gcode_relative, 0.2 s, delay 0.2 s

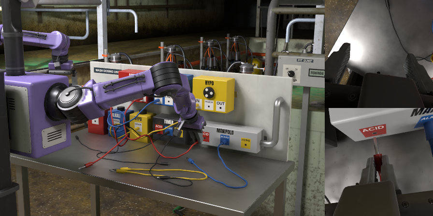R 608 -406 81, 58 0 -82, 0 -100 0, 13. L 454 170 257, 16 7 -99, 42 -91 0, 94. Base. Camera -1005 -1207 610, 84 50 -22, 52 -86 0

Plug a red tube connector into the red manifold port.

T1 G91 G1 X6.1 Y-1.2 Z0.9 A0.0 B0.0 C0.0 S0.0
T2 G91 G1 X0.0 Y0.0 Z0.0 A0.0 B0.0 C0.0 S94.0
